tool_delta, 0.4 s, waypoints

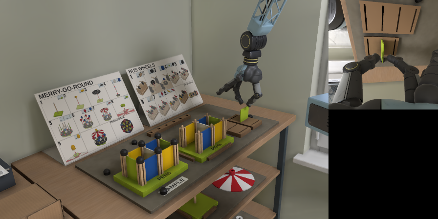R 344 501 1366, -6 100 8, -72 -10 69, 17, tips 0 -21 175, 30 125 156, 0 20 178, -30 125 157. Camera 627, -2 36 93, 100 5 0

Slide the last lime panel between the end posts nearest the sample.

R498497534500500501492t500505500i500500500m500494500r500500500
